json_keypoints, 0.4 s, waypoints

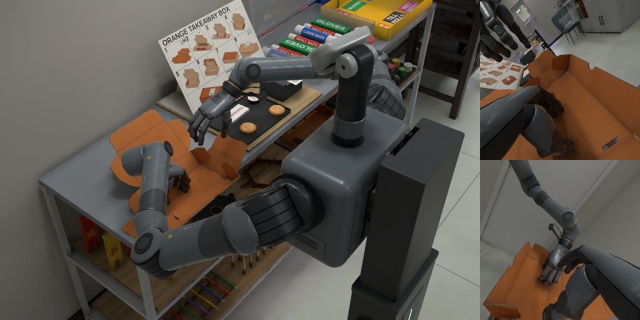R 542 -118 959, 6 23 -97, 23 94 24, 74, tips 17 1 123, 28 92 124, 6 92 125, -17 92 121. L 570 26 819, 2 0 -100, 0 100 0, 51, tips 17 -13 124, 27 -80 125, 6 -80 124, -16 -80 121. Base. Camera -379 865 2002, 49 -59 -65, -78 -62 -2
{"right": {"points": [534.3, -146.3, 1075.1, 530.5, -162.4, 947.3, 552.6, -73.8, 970.1], "thumb": [16.9, 1.4, 123.5], "index": [27.7, 92.0, 124.4], "middle": [5.6, 92.1, 124.6], "ring": [-16.7, 92.4, 121.3]}, "left": {"points": [567.3, 26.9, 939.3, 569.8, 61.8, 819.2, 569.8, -8.9, 819.5], "thumb": [16.8, -13.0, 124.0], "index": [26.6, -80.4, 125.0], "middle": [5.6, -79.9, 124.4], "ring": [-15.6, -80.1, 121.0]}, "base": [0.0, 0.0, 0.000]}

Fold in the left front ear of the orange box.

{"right": {"points": [523.4, -134.9, 1068.7, 512.5, -157.1, 942.2, 546.8, -70.9, 959.3], "thumb": [16.9, 1.2, 123.5], "index": [27.6, 92.2, 124.4], "middle": [5.6, 92.3, 124.6], "ring": [-16.6, 92.6, 121.3]}, "left": {"points": [566.7, 28.7, 928.2, 568.5, 64.4, 808.3, 568.2, -6.6, 808.2], "thumb": [16.3, -12.6, 124.1], "index": [26.6, -81.4, 125.1], "middle": [5.6, -80.6, 124.8], "ring": [-15.9, -79.8, 121.0]}}
